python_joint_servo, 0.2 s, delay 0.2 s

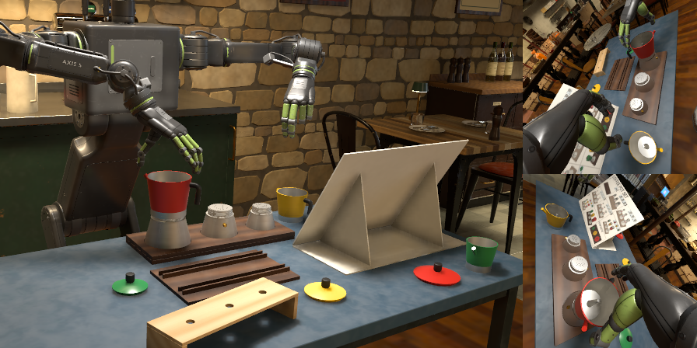R joints 101 49 -106 113 76 -45 27, 478 -113 198, 1 -1 -100, 72 69 0, 96, tips 15 -19 118, 21 111 122, 4 114 121, -13 114 118, -28 111 98. L joints 94 69 -88 107 101 -59 -13, 470 252 252, -1 0 -100, -64 77 1, 44, tips 16 -17 124, 23 -76 125, 6 -76 125, -10 -40 66, -21 -39 60. Torso joints 473. Base. Camera 1705 -847 567, -75 61 -26, 62 78 6
right.servo_j([1.755, 0.847, -1.858, 1.973, 1.331, -0.793, 0.476])
right.gripper.move(0.096)
right.move_thumb(0.015, -0.019, 0.118)
right.move_index(0.021, 0.111, 0.122)
right.move_middle(0.004, 0.114, 0.121)
right.move_ring(-0.013, 0.114, 0.118)
right.move_little(-0.028, 0.111, 0.098)
left.servo_j([1.639, 1.199, -1.531, 1.876, 1.760, -1.036, -0.222])
left.gripper.move(0.044)
left.move_thumb(0.016, -0.017, 0.124)
left.move_index(0.023, -0.076, 0.125)
left.move_middle(0.006, -0.076, 0.125)
left.move_ring(-0.010, -0.040, 0.066)
left.move_little(-0.021, -0.039, 0.060)
torso.move(0.473)
base.move(0.000, 0.000, 0.000)

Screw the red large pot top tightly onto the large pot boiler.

right.servo_j([1.537, 0.814, -1.584, 1.724, 1.859, -0.969, -0.565])
right.move_index(0.021, 0.113, 0.120)
right.move_middle(0.004, 0.115, 0.121)
right.move_ring(-0.012, 0.114, 0.117)
right.move_little(-0.028, 0.110, 0.098)
left.servo_j([1.636, 1.199, -1.533, 1.876, 1.757, -1.033, -0.222])
left.gripper.move(0.045)
left.move_thumb(0.015, -0.017, 0.124)
left.move_middle(0.006, -0.077, 0.125)
left.move_little(-0.021, -0.039, 0.059)
torso.move(0.475)
